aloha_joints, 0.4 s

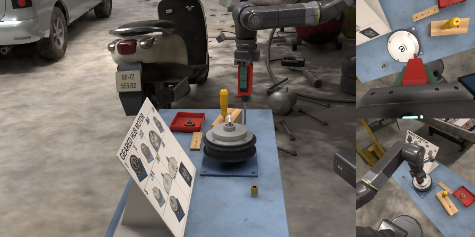R joints 7 23 68 0 89 31, 530 -119 281, 0 0 -100, -61 -80 0, 42. Torso joints 412. Base. Camera 1152 1338 806, -24 -89 -38, -96 27 -4
[0.114, 0.394, 1.186, 0.000, 1.558, 0.537, 0.38, 0.412, 0.000, 0.000, 0.000]

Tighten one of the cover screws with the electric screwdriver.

[0.118, 0.397, 1.189, 0.001, 1.551, 0.533, 0.29, 0.412, 0.000, 0.000, 0.000]
